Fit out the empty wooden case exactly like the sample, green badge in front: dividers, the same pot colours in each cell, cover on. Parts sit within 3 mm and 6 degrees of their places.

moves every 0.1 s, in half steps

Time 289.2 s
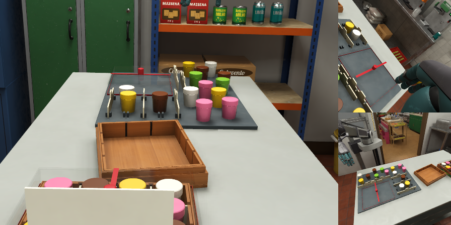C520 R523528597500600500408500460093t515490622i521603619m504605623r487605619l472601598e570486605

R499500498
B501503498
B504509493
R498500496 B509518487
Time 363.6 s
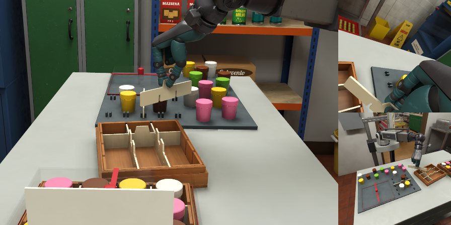C520 R498558464496600500422497562000t515541621i523555621m507554623r492529565l483531557e547513464

R488500422499548503500
R487500421498546501500
R485500417498548501500
R484502415501548502500
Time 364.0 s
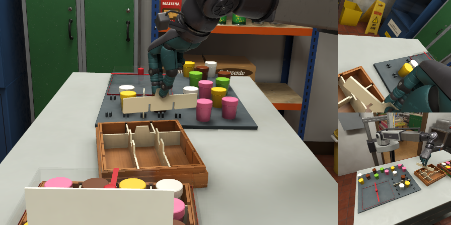C520 R495558446494600501449496586000t515541621i523555621m506554623r492529565l483531557e538513440

R484502409501546502500
R484506404500544500500
R484516409500536500500
R487528421500526500500
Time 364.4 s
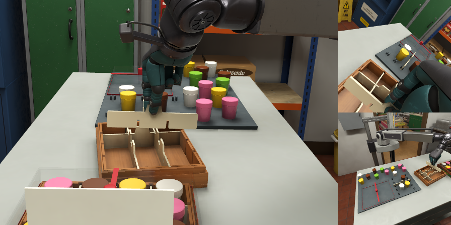C520 R492561426494600504477495597000t515541621i523555621m506554623r492529565l483531557e526514416

R492534451498514501500
R496532480
R498518496
R498506501
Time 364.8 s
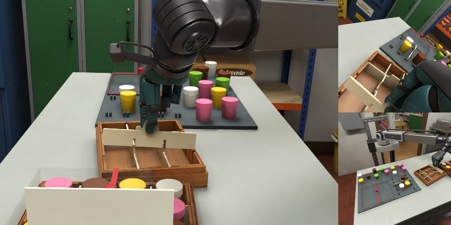C520 R491566421493600504481495598000t515541621i523555621m506554623r492528565l483531557e523520409

hold
hold
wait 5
R500504504504492498500
R500508504505486496500
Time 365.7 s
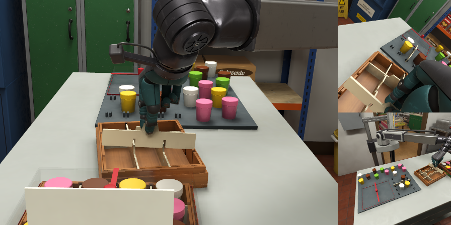C520 R491567421494600504478494597000t515541621i523555621m506554623r492528565l483531557e524520409

R499506503504490498500
R501500502500496500500
hold
hold
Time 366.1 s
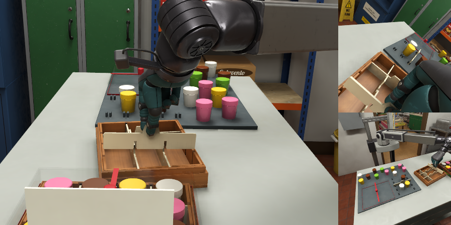C520 R492568421495600505474494596000t515541621i523555621m506554623r492529565l483531557e525521409

hold
R498502501
R498504501
R499506503
R499508503
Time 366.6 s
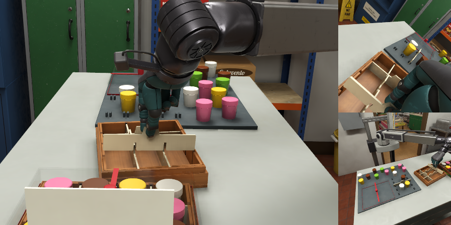C520 R492568421495600505474494596000t515541621i523555621m506554623r492528565l483531557e525522409

R499510503
R501512502
R503510501
R501510502
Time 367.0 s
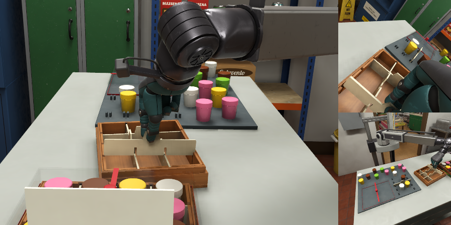C520 R492571421494600505474494596000t515541621i523555621m506554623r492528565l483531557e525524409

R501510502
R499512503499500498500t499509496i500497499m499494497
R499512503500500496500
R496512502500500496500
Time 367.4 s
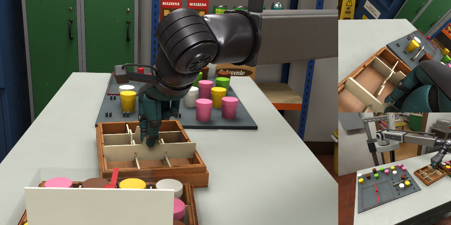C520 R492573421496600505473494596000t515541621i523555621m506554623r492528565l483531557e524526409

R496510502500500496500
R496510502500500496500
R496510502500500496500
R498510501
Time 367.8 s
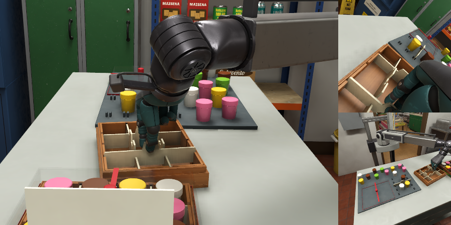C520 R491576421499600506473494596000t515541621i523555621m506554623r492528565l483531557e522528409

R498510501
R498510501
R499510503
R499506503
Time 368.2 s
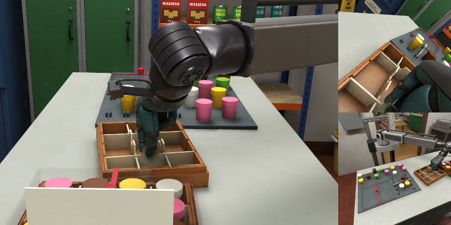C520 R491578421499600506473495596000t515541621i523555621m506554623r492528565l483531557e522530409

hold
hold
Rt500506497m500496498
R499498503t500502500i500499500m500499500r500500499
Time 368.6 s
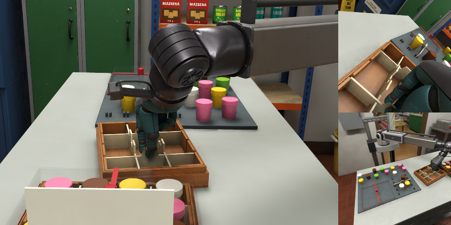C520 R491578421499600505473495596000t515540621i523555621m506554623r492529565l483531557e522530409

Rt500499500i500501500m500501500r500500499
Rr499500500
R498498501i500501500m500501499r499500500
Rt500499500i500501501m500501500r500500499
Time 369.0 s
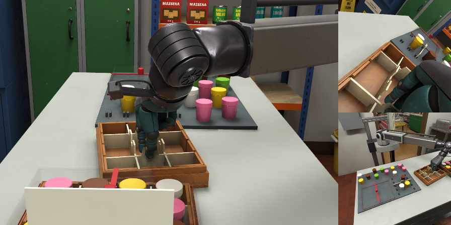C520 R491578421499600505473495596002t515539622i523556622m506556623r492528565l483531557e522530409

Rt500497500i500504501m500503500r500500499
Rt500495500i500505501m500506500r500500503l500500502
Rl500500509
Rr499502509l500500506
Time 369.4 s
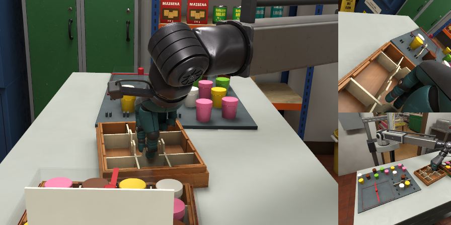C520 R491578421499600505473495596012t515534622i523561623m506561623r492529569l483531561e522530409

R501496502m501501500l500500506
R501476502t500499500r500501504l500501507
R498452505t500500501r500501503
R496442521500498500500r500501503l500502505
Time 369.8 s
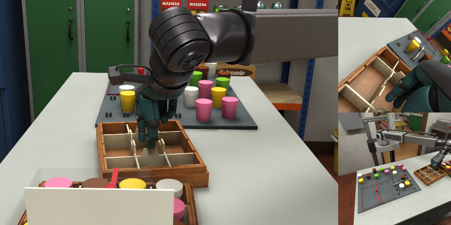C520 R491571422499600505473495596013t515534622i523562623m507562623r492531576l482531568e522525409

R496444541500492500500l500501502
R493458573499478498500l500501502
R491474598499464498500
R492486606498456501500
